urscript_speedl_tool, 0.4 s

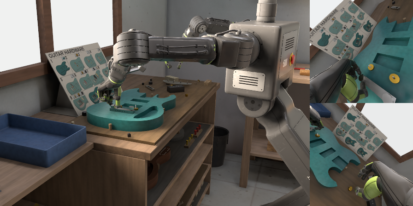R 97 311 1632, 0 100 -1, -96 0 29, 27, tips 15 26 124, 24 68 125, 6 68 125, -10 40 66, -21 39 60. L -164 428 1332, 0 100 -1, 59 -1 -81, 12, tips 18 -28 107, 18 -66 108, 7 -44 74, -10 -41 65, -22 -40 58. Base. Camera 496, 0 29 96, 100 -1 0

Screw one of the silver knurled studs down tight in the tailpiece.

speedl(in_tool([0.000, 0.000, 0.000, 0.00, 0.00, 0.00]), a=5) # right
rq_move(182) # right
set_thumb([0.000, 0.000, 0.000]) # right
set_index([0.000, 0.000, 0.000]) # right
set_middle([0.000, 0.000, 0.000]) # right
set_ring([0.000, 0.000, 0.000]) # right
set_little([0.000, 0.000, 0.000]) # right
speedl(in_tool([-0.002, 0.001, -0.001, 0.00, 0.02, -1.75]), a=5) # left
rq_move(224) # left
set_thumb([0.000, 0.000, 0.000]) # left
set_index([0.000, 0.000, 0.000]) # left
set_middle([0.000, 0.000, 0.000]) # left
set_ring([0.000, 0.000, 0.000]) # left
set_little([0.000, 0.000, 0.000]) # left
set_base([0.000, 0.000, 0.000])
